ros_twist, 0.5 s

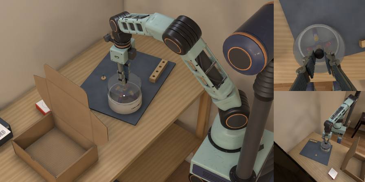R 506 -41 150, 0 -1 -100, 8 -100 1, 23. Base. Camera -252 1063 1418, 38 -60 -71, -85 -53 -1

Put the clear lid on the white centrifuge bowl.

twist: {linear: {x: 0.000, y: 0.003, z: -0.023}, angular: {x: 0.01, y: -0.01, z: 0.00}}
gripper: {position: 0.017}
cmd_vel: {linear: {x: 0.000, y: 0.000}, angular: {z: 0.000}}
